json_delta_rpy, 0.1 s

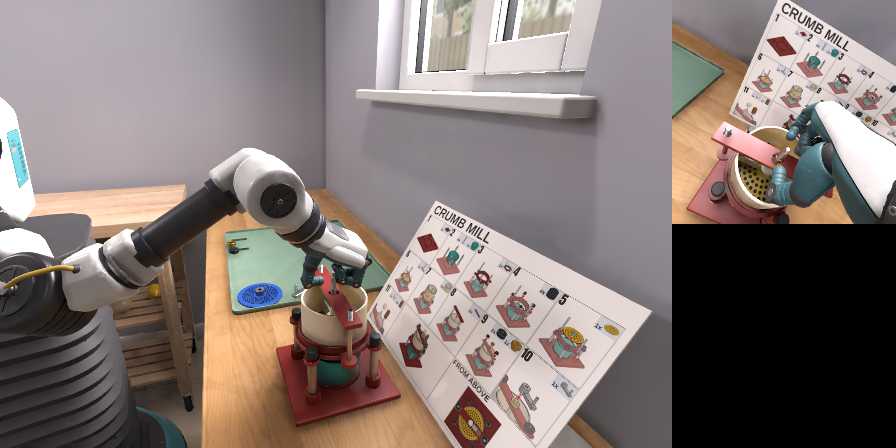R 550 -509 187, 5 23 -97, 99 -15 1, 22, tips 17 21 107, 17 72 108, 6 44 74, -10 40 64, -21 39 59. Base. Camera 304 -959 490, 45 82 -36, 88 -48 1

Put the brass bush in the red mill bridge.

{"arm": {"position": {"x": 0.4, "y": -0.1, "z": 3.1}}}
